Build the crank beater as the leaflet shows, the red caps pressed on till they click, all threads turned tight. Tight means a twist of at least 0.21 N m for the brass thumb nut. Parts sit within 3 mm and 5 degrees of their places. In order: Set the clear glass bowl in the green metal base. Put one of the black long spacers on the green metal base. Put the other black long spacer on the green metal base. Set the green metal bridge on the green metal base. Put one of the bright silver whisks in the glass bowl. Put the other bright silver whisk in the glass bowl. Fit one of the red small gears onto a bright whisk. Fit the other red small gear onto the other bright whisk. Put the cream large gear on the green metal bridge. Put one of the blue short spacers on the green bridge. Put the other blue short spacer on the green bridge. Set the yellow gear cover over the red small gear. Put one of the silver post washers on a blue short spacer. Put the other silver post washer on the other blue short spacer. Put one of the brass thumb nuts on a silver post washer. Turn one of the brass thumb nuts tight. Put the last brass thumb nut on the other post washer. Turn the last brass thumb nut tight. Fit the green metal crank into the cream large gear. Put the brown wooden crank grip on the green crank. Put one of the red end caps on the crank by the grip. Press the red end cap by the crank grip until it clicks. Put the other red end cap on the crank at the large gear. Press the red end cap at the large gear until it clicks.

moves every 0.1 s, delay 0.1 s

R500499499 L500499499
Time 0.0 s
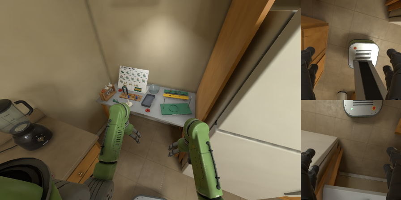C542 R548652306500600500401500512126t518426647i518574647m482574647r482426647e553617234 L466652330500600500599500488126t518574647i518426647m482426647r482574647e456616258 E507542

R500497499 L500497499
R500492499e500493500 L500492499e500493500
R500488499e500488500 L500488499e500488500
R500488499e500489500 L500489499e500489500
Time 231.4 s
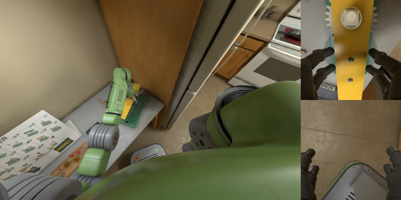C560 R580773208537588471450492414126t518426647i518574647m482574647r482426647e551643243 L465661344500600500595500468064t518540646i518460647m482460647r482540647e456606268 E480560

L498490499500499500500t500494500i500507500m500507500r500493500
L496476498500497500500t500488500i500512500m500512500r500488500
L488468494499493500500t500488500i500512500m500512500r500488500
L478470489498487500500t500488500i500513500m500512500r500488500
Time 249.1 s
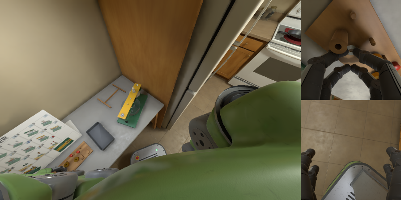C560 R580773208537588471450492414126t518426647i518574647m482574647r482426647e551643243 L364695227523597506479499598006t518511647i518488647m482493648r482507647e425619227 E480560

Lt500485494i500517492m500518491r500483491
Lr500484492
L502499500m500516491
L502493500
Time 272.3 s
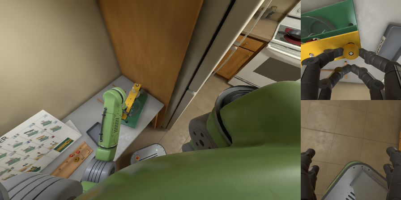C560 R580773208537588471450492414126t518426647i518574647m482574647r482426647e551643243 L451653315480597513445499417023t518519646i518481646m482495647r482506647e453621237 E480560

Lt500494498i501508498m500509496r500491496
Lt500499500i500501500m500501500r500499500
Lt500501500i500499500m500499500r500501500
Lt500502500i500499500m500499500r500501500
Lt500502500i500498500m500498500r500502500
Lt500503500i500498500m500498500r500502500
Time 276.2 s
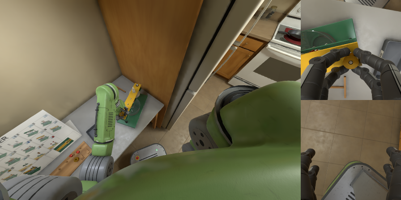C560 R580773208537588471450492414126t518426647i518574647m482574647r482426647e551643243 L454655313500600500445500416004t518511646i518491646m482491646r482508646e452616240 E480560

Li500513494
Lt500494498m500510496
Lt500497499i500508497m500505498r500494497
Lt500497499
L499499500500504500500t500496498i500510496m500507497r500492496
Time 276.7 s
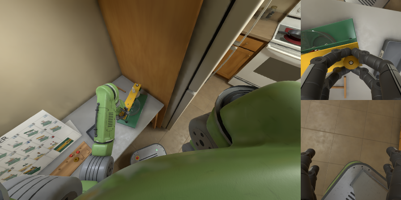C560 R580773208537588471450492414126t518426647i518574647m482574647r482426647e551643243 L454655313500600500445500416000t519508645i518493646m482493645r482507646e452617240 E480560

L499499500500523500500i500509496r500492497
L499499500500543500500t499495498i500511495m500508497r500491496
L499499500500554500500t499494498i500512494m500509496r500490495
L499499500500556500500i500513494r500489495e500494499
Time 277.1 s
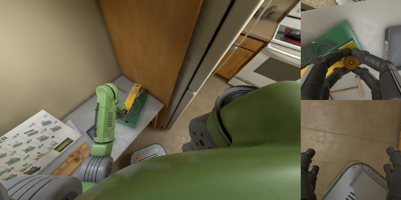C560 R580773208537588471450492414126t518426647i518574647m482574647r482426647e551643243 L454655313500600500417500444000t519507645i518493646m482494645r482507646e452615240 E480560

L499499500500556500500m500510496e500498500
L499499500500556500500t500494497r500488495e500500501
L499499500500556500500e500500501
L499499500500557500500e500500501
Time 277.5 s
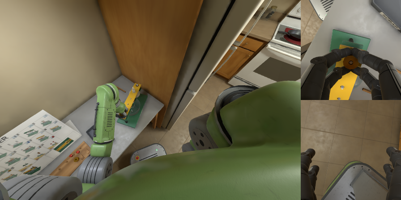C560 R580773208537588471450492414126t518426647i518574647m482574647r482426647e551643243 L455655313500600500402500519000t519507645i518493646m482494645r482507646e452614239 E480560

L499499500500557500500
L499499500500556500500e500498500
L499499500500556500500e500501501
L499499500500556500500e500503502
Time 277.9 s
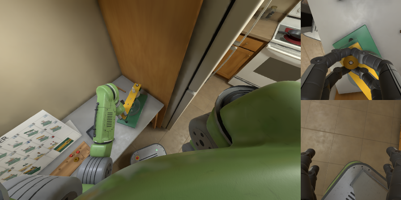C560 R580773208537588471450492414126t518426647i518574647m482574647r482426647e551643243 L454655313500600500445500584000t519506645i518493646m482494645r482507646e452613239 E480560

L499499500500557500500e500501501
L499499500500556500500
L499499500500556500500e500498501
L499499500500556500500e500500501
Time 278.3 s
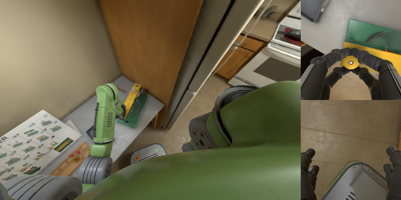C560 R580773208537588471450492414126t518426647i518574647m482574647r482426647e551643243 L454655313500600500521500598000t519506645i518493646m482494645r482507646e452614239 E480560

L499499501500557499500e500501502
L499499501500557499500e500500501
L500499501500557500500e500500501
L500499501500556500500e500499500
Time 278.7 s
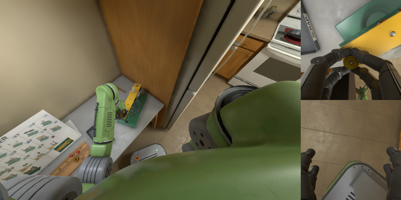C560 R580773208537588471450492414126t518426647i518574647m482574647r482426647e551643243 L454655313500600500585500553000t519506645i518494646m482494645r482507646e452614239 E480560

L500499500500556500500t499498499i500507496m500505497r500494496
L500499500500549499500t499506501i500497499m500495500r500503499e500498500
L500499500500512500500t499511501i500489500m500489501r500510500
L500499500500470500500t499511502i500488501m500488502r500510501
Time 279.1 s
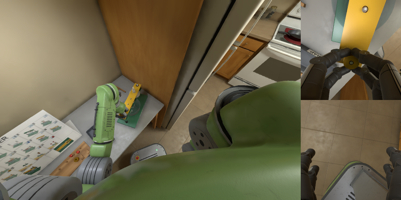C560 R581773208537588471450492414126t518426647i518574647m482574647r482426647e551643243 L455655313500600499599500486001t519509645i518492645m482493645r482509645e452613239 E480560

L500500500500446500500t500508501i500490501m500489501r500510501
L500500500500440500500t500502501i500496501m500495501r500505501e500506502
L500500500500440500500m500499500r500501500e500502501
L500500500500441500500t500499500i500501500r500499500e500500500
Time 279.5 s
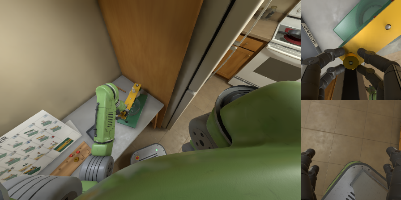C560 R580773208537588471450492414126t518426647i518574647m482574647r482426647e551643243 L454655313500600500583500555022t518519647i518481647m482481647r482519647e452616240 E480560

L500500500500441501500e500499500
L500500499500441501500e500498500
L500500499500441500500e500500500
L500500500500441500500e500500500
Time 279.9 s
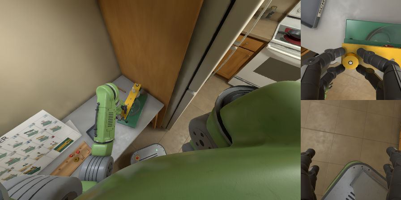C560 R580773208537588471450492414126t518426647i518574647m482574647r482426647e551643243 L455655313499600500515500599020t518518647i518482647m482481647r482518646e452616240 E480560

L499500500500441500500
L500500500500441500500e500500500
L500500500500441500500e500499500
L500500499500441500500e500498500
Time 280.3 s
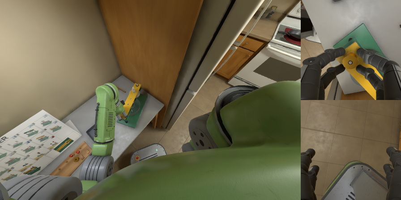C560 R580773208537588471450492414126t518426647i518574647m482574647r482426647e551643243 L455655313500600500437500578020t518518647i518482647m482481647r482518646e452617240 E480560

L499500500500441500500e500499500
L500500500500441500500e500498500
L500500500500441500500e500499501
L500500500500441500500e500500500
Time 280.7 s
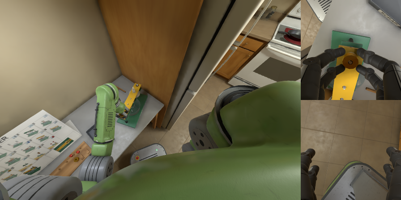C560 R580773208537588471450492414126t518426647i518574647m482574647r482426647e551643243 L455655313500600500400500506020t518518647i518482647m482481647r482518646e452616240 E480560

L500500500500441500500
L500500500500441500500e500500501
L500500500500441501500e500498500
L499500499500441500500e500498499
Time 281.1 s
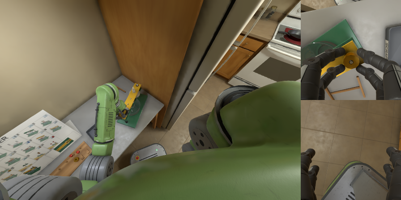C560 R580773208537588471450492414126t518426647i518574647m482574647r482426647e551643243 L455655313500600500428500430020t518518647i518482647m482481647r482518646e452617240 E480560

L500500499500441500500e500500500
L500500499500441500500e500500500
L500500500500441500500e500500500
L499500500500441500500t500497500i500503500m500503500r500498500
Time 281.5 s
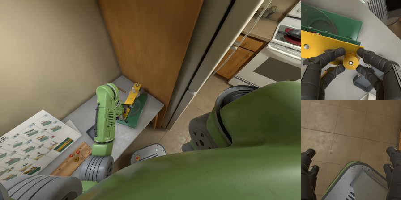C560 R580773208537588471450492414126t518426647i518574647m482574647r482426647e551643243 L455655313500600499503499400020t518518647i518482647m482481647r482518646e452616240 E480560

L499500500500441500500t500495500i500505500m500505500r500496500
L500500500500444501500t500495500i500505500m500505500r500496500e500508503
L500499500500464501500t500495500i500505500m500505500r500495500
L500499500500485500500t500495500i500505500m500505500r500495500
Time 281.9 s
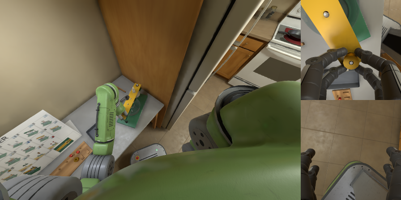C560 R580773208537588471450492414126t518426647i518574647m482574647r482426647e551643243 L455655313500600499573500432010t518513647i518486647m482486647r482515646e452619241 E480560

Lt500495500i500505500m500505500r500495500
Lt500494500i500506500m500505500r500495500
L500500500500505500500t500494500i500506500m500506500r500494500
L499501500500524500500i500506499m500506499r500493499
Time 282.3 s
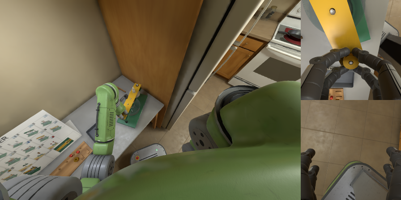C560 R580773208537588471450492414126t518426647i518574647m482574647r482426647e551643243 L455655313500600499577500436001t518508648i518491648m482490647r482512647e452619241 E480560

L499501500500544500500t500497499i500503499m500503499r500495499
L499501500500556500500t500494497i500508497m500507497r500492497
L500500500500559500500t499492496i500513494m500511495r500489495e500487495
L500500500500559499500t499489495i500517492m500515493r500484493
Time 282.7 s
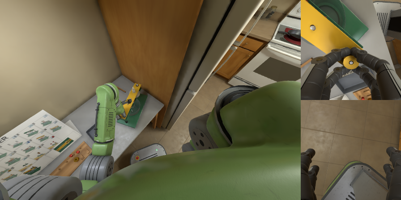C560 R580773208537588471450492414126t518426647i518574647m482574647r482426647e551643243 L454655313500600500526500403000t519505647i518492648m482494647r482509647e452617240 E480560

L500500500500559499500t499490495r500485493e500493498
L499500499500559500500e500500500
L499500499500559500500m500513494r500486493
L499500500500559500500e500500500
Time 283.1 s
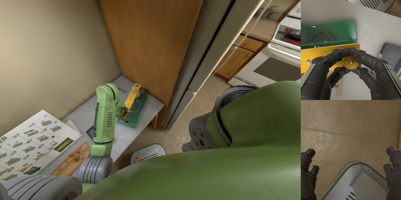C560 R580773208537588471450492414126t518426647i518574647m482574647r482426647e551643243 L455655313500600500446500416000t519503646i518494647m482495646r482508647e452614239 E480560

L499499500500559500500e500501501
L499499500500559500500e500502501
L499500500500559500500e500500501
L499500500500559500500e500499500
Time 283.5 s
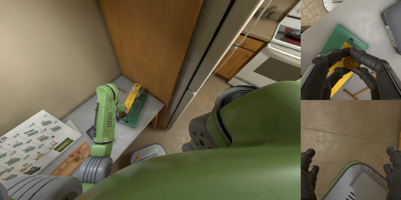C560 R580773208537588471450492414126t518426647i518574647m482574647r482426647e551643243 L455656313500600500401500483000t520503646i518494647m482495646r482508647e452614239 E480560

L499499500500560500500e500499501
L499499500499559500500e500500501
L499500500499559500500e500500501
L499500500500559500500
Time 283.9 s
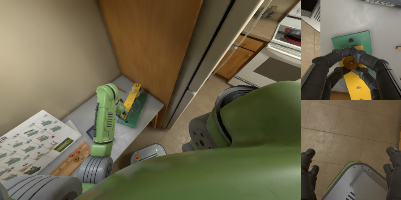C560 R580773208537588471450492414126t518426647i518574647m482574647r482426647e551643243 L455656313500600499421500561000t519503646i518494647m482495646r482508647e452614239 E480560

L499499500500559499500e500499500
L499499500500559499500e500501501
L499500501500559500500e500502501
L499500501500560500500e500500500
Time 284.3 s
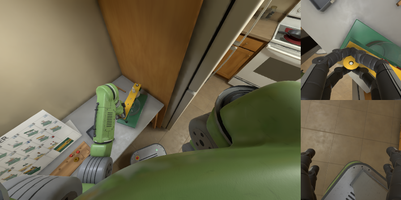C560 R580773208537588471450492414126t518426647i518574647m482574647r482426647e551643243 L455656313500600499492501600000t520503646i518494647m482495646r482508647e452614239 E480560

L500499501500559500500e500501501
L500499501500559500500
L500499501500559499500e500499499
L500499500500560499500t499498498i500509495m500507496r500492496e500501500
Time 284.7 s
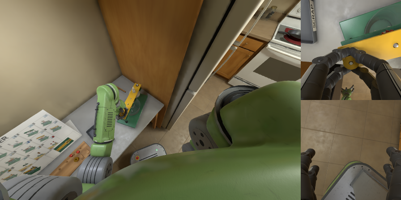C560 R581773208537588471450492414126t518426647i518574647m482574647r482426647e551643243 L455656313499600499569501573000t520503646i518494647m482495646r482508647e452613239 E480560

L500499500500552500500t499508500i500497498m500496499r500502498
L500500500500514500500t499514501i500489500m500488500r500509500
L500499500500473500500t499514501i500488500m500487501r500510500e500509503
L500499500501449500500t499511501i500488501m500487501r500510501
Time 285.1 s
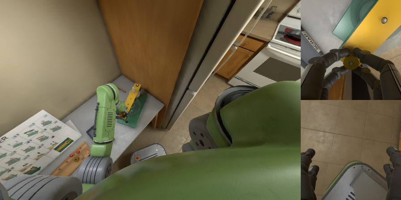C560 R581773208537588471450492414126t518426647i518574647m482574647r482426647e551643243 L455656313500600499593500537009t519513646i518488646m482489646r482513646e452613239 E480560

L500500500500444500500t500503500i500495500m500494500r500505500e500506502
L500501500500444500500i500499500m500499500r500501500e500498500
L499500500500445500500r500499500
L500500499500444500500t500499500m500502500e500501500
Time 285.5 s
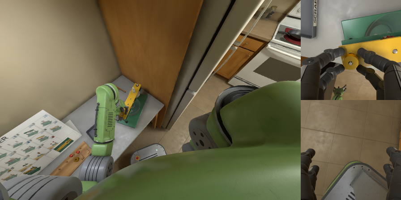C560 R581773208537588471450492414126t518426647i518574647m482574647r482426647e551643243 L455656313500600500540500592022t519519647i518481646m482481646r482519646e452616240 E480560

L500500500500444500500m500501500e500498500
L500500500500444501500
L500500500500445500500e500499501
L500500500500444500500
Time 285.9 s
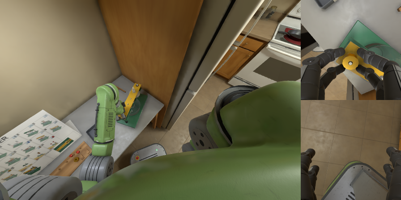C560 R580773208537588471450492414126t518426647i518574647m482574647r482426647e551643243 L454656313500600500464500593020t519518647i518482646m482482646r482518646e452617240 E480560

L500500499500444500500e500497500
L500500500500444500500
L500500499500444500500e500498500
L500500500500444500500e500498500
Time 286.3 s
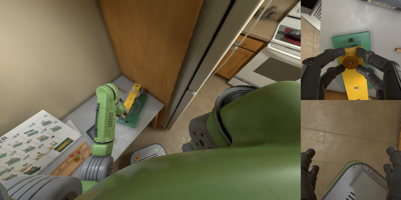C560 R580773208537588471450492414126t518426647i518574647m482574647r482426647e551643243 L455656313500600500408500540020t519518647i518482646m482482646r482518646e452617240 E480560

L500500500500444500500e500497500
L500500500500444500500e500499501
L499499500500445500500
L499499500500445500500e500500500
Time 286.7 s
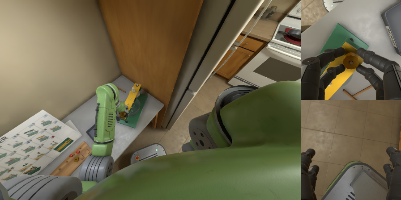C560 R580773208537588471450492414126t518426647i518574647m482574647r482426647e551643243 L455656313500600500407500463020t519518647i518482646m482482646r482518646e452616240 E480560

L500500500500444500500e500498500
L500500499500444500500e500498499
L500500499500444500500e500500500
L500500500500444500500e500500500
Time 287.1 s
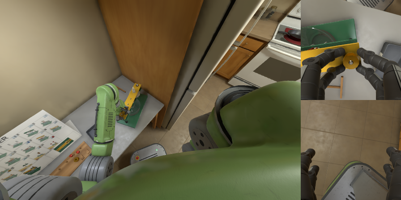C560 R580773208537588471450492414126t518426647i518574647m482574647r482426647e551643243 L455655313500600500460500408020t519518647i518482646m482482646r482518646e452616240 E480560

L500500500500444500500e500500501
L500500500500445501500e500501501
L499500500500444501500t500497500i500502500m500502500r500498500
L500500500500444500500t500495500i500505500m500505500r500495500
